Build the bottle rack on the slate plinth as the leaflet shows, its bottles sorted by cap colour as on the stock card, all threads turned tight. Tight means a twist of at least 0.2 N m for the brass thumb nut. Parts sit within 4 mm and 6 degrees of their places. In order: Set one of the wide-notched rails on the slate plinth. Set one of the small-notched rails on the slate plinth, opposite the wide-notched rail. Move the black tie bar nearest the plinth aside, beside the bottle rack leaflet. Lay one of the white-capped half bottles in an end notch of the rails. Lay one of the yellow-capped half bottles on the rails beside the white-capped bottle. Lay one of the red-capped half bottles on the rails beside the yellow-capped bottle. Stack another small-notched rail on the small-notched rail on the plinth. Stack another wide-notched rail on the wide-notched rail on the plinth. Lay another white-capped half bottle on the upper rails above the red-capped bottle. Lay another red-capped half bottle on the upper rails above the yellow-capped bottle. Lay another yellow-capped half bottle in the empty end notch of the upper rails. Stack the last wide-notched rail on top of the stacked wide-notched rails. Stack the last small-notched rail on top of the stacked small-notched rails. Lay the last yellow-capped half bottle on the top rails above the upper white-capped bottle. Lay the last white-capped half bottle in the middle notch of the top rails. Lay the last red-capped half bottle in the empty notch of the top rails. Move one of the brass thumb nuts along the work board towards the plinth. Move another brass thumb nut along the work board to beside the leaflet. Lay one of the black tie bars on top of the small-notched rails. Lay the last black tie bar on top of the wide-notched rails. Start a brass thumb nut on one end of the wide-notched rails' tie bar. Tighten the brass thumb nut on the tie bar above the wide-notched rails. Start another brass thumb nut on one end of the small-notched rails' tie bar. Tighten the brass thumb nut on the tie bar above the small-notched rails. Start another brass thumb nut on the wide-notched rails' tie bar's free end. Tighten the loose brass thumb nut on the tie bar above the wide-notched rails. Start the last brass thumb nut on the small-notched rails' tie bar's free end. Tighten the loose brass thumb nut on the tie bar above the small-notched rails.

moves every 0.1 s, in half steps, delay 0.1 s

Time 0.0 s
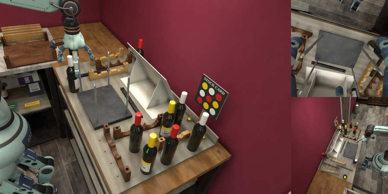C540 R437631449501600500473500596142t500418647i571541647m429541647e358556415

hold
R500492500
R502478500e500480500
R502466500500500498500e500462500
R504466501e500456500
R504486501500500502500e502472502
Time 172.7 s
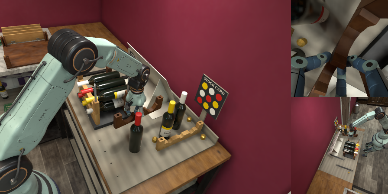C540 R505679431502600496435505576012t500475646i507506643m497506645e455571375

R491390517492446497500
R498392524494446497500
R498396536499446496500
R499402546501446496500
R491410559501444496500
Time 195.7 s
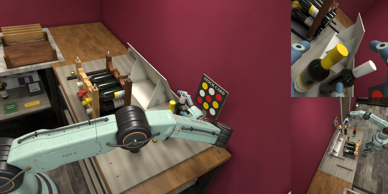C540 R555668418453519586585485550120t500432646i559534647m442534647e503624349

R527594444520518525500
R519596444514516525500
R511596443511514522500
R506588450507512519500
R496556487504506513500
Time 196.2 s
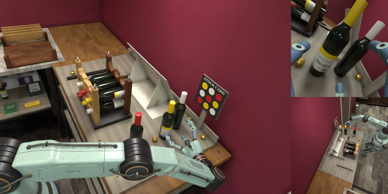C540 R559690405462501593593498538120t500432646i559534647m442534647e506647340

R491526521
R492506525
hold
hold
hold
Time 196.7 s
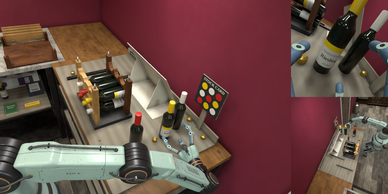C540 R557693408463500593593500537120t500432646i559534647m442534647e506649341

R495500517498502500500
R492500535
R489498545
R489500545
R490498541
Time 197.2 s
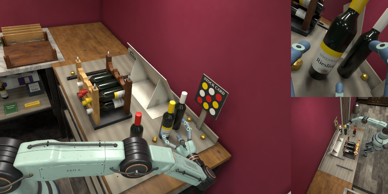C540 R555693417463501593593500537120t500432646i559534647m442534647e505646346

R490500539500500502500
R491500533
R492500525
R498498516
R498500510
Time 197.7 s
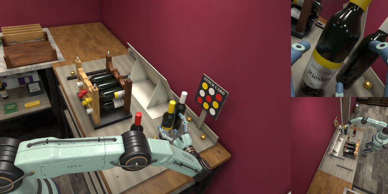C540 R553693424463500593593500537120t500432646i559534647m442534647e505645350

R499500506
hold
R500500500
hold
Rt500506500i491495500m508495500
Ri479488501m521488501
Ri482489502m519489502
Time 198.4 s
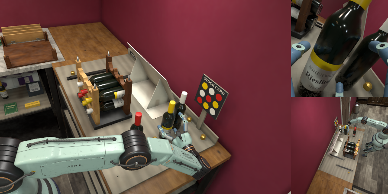C540 R553693425463501593593501537110t500435646i554531647m446531647e504645351

Ri485491502m516491502
Ri486492501m514492500
Ri486492500m515492499
Ri485492499m515492499
Ri486492498m514492498
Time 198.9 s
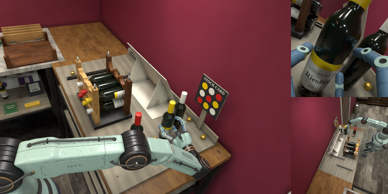C540 R553693425463501593593501537066t500438646i527515649m475515648e504645351

Ri488493498m511494498
hold
Ri495497499m506496499
Ri494496498m506494498
Rt500500501i493495498m506493498
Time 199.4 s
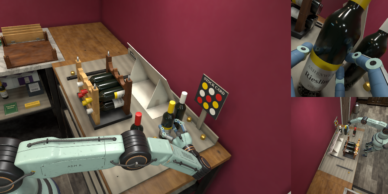C540 R553693425463501593593501537050t500437646i516510647m485510647e504645351

Rt500506501i500499500m504496500
R498500500498500502500t500506500m504497500
Rm505497500
R500498500500500500500m506495499
R500498500502500498500m507494498
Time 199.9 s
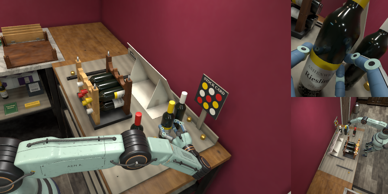C540 R553693425464501593593501536047t500438646i514509647m488509649e504645351

Rm508493498
Rt500512501i492494496m511491494
Rt500527498i477485484m525483480
R500500500t500541493i466479471m535476465
Rt500545490i469478470m532474464
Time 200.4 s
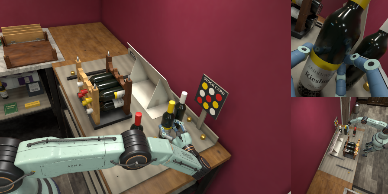C540 R553693425464501593593500536038t500440646i508508644m496508646e504645351

Ri471478472m530474466
Rt500543491i472478473
Ri472477473m529473467
R500496500
R500476500
R498448502i473477473m529472467
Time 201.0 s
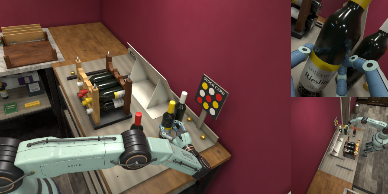C540 R553692425464501593593501536036t500441646i507508644m496508646e504643351

R488422514499494496500i474477474m529472467
R473412528499490494500i471479471m532475464
R461410542497486491500
R452412549496482487500
R445412552495480483500
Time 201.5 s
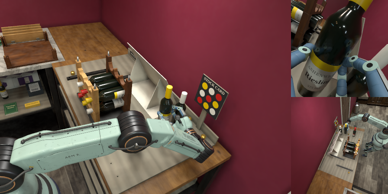C540 R543667435453507588588493547037t500441646i507508643m497508646e501623356

R445414552493480481500
R445418554494480477500
R443418556494480475500
R440420557494482471500
R438422557495482469500
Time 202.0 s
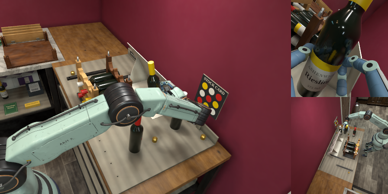C540 R529649448443523579576477561037t500441646i507508643m497508646e491603365

R436426559495482467500
R434432560493482465500
R431440564494482463500
R425446567494482461500
R419460564495478457500
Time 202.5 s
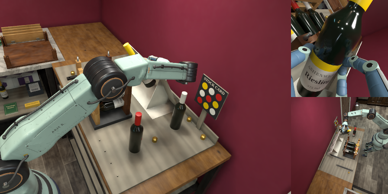C540 R511633465443547567553458574037t500441646i507508643m497508646e476589373

R414474559493474452500
R417492554491474454500
R417502550489472454500
R418510546491472454500
R418514544491470454500
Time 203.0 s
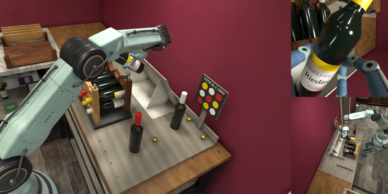C540 R488632479455574550510449585037t500441646i507508643m497508646e460580382

R419518542491468456500
R416522544493468456500
R410524545496468459500
R408526544500468464500
R419532538502474472500
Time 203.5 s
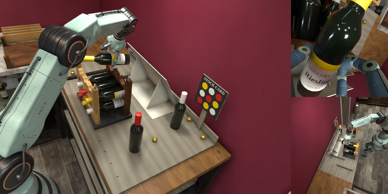C540 R465640491476590536465457583037t500441646i507508643m497508646e445577389

R437542529503480482500
R465548515501488492500
R489546504
R502526498
R503506496
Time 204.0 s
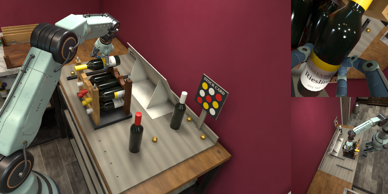C540 R457651496479591535453459578037t500441646i507508644m497508646e441578393

hold
hold
hold
R500496498498500498500
R500500498498502498500
R500504498500502498500
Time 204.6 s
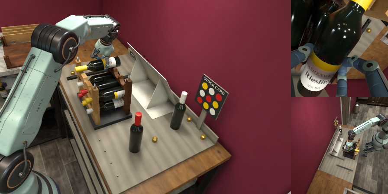C540 R457652495480591535453460579037t500441646i507508643m497508646e440578392

R500510498501502496500
R500510498501502496500
R500510498500502498500
R502508498
R500508498
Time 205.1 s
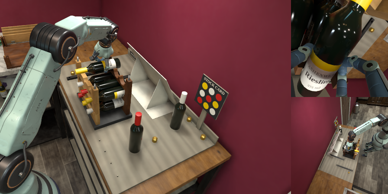C540 R457655496482591537454459579037t500441646i507508643m497508646e440578392

R500506498
R500504498
R500502498
hold
hold
R500504500500500500500t500522499i483488488m519485485
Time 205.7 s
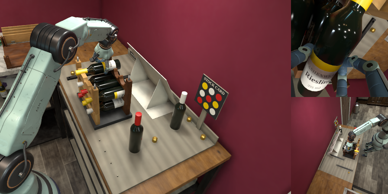C540 R457656495482591536454460579037t500441646i507509644m497509646e440578393

R500502498t500499500i499500500m501500500
R500500498t500498500i501501500m498501500
R500500498t500496500i503501500m497501500
R500498498t500491500i515506501m486505500
R503492496t500480499i541519501m463517499
R506476491t500484501i552525500m444526497
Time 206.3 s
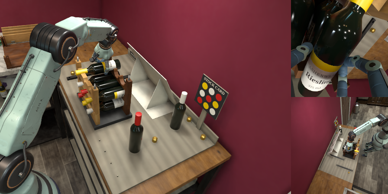C540 R457656495482591536454460579056t500433646i517514645m487514647e440578392

R508462485t500492501i536517500m459519499
R520452473498502502500t500495500i516507499m467514497
R536452461495508507500t500499500m473510496
R551474445491518519500t500503500m493501499
R563500433489528531500t500508500m503497501
